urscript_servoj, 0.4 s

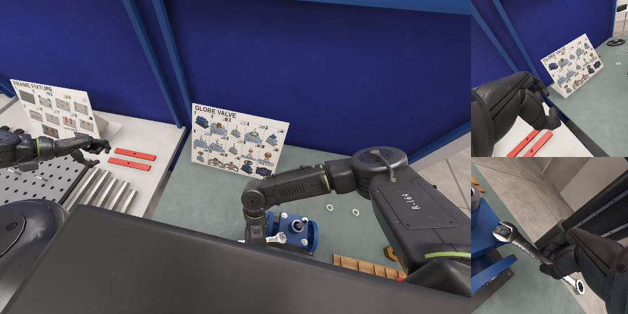R joints 65 12 -123 103 98 -69 -109, 191 -44 138, -6 -1 -100, -95 -30 6, 12, tips 12 26 104, 19 51 105, 5 51 105, -8 36 47, -18 35 42. L joints 73 112 -106 100 154 -45 -69, 301 482 319, 0 -40 -92, -93 33 -14, 15, tips 14 -20 90, 14 -59 92, 6 -36 62, -8 -34 55, -18 -33 50. Torso joints 940. Base. Head 13 59. Camera 118 17 795, 50 11 -86, 22 -98 0
servoj([1.1346, 0.2096, -2.1385, 1.7920, 1.7046, -1.2112, -1.9005]) # right
rq_move(216) # right
set_thumb([0.012, 0.026, 0.104]) # right
set_index([0.019, 0.051, 0.105]) # right
set_middle([0.005, 0.051, 0.105]) # right
set_ring([-0.008, 0.036, 0.047]) # right
set_little([-0.018, 0.035, 0.042]) # right
servoj([1.2762, 1.9626, -1.8510, 1.7436, 2.6961, -0.7875, -1.2101]) # left
rq_move(208) # left
set_thumb([0.014, -0.020, 0.090]) # left
set_index([0.014, -0.059, 0.092]) # left
set_middle([0.006, -0.036, 0.062]) # left
set_ring([-0.008, -0.034, 0.055]) # left
set_little([-0.018, -0.033, 0.050]) # left
set_torso([0.940])
set_base([0.000, 0.000, 0.0000])
set_head([0.2184, 1.0315])

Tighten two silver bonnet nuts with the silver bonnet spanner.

servoj([1.1290, 0.2596, -2.1038, 1.7812, 1.7217, -1.1683, -1.8595]) # right
rq_move(254) # right
set_thumb([0.016, 0.046, 0.096]) # right
set_index([0.018, 0.039, 0.101]) # right
set_middle([0.005, 0.041, 0.101]) # right
set_ring([-0.009, 0.036, 0.047]) # right
set_little([-0.018, 0.034, 0.043]) # right
set_thumb([0.014, -0.019, 0.091]) # left
set_middle([0.006, -0.037, 0.062]) # left
set_little([-0.018, -0.033, 0.049]) # left
